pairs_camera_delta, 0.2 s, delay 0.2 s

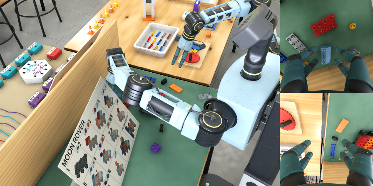R 191 -171 1484, -22 64 74, -30 68 -67, 77, tips 18 -46 131, 19 47 131, -19 45 131, -19 -46 131. L -114 -12 1472, -2 67 74, -71 51 -49, 43, tips 19 30 131, 19 -29 131, -19 -29 131, -19 29 131. Base. Camera 1973, -3 -71 -71

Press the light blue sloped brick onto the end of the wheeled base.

R: position x=+0 y=+0 z=+0 grip=-1 thumb thumb_x=+0 thumb_y=+0 thumb_z=+0 index index_x=+0 index_y=+0 index_z=+0 middle middle_x=+0 middle_y=+0 middle_z=+0 ring ring_x=+0 ring_y=+0 ring_z=+0 | L: position x=+1 y=+16 z=+17 grip=+1 thumb thumb_x=+0 thumb_y=+1 thumb_z=+0 index index_x=+0 index_y=-1 index_z=+0 middle middle_x=+0 middle_y=-1 middle_z=+0 ring ring_x=+0 ring_y=+1 ring_z=+0 | base forward=+0 left=+0 turn_left=+0.0
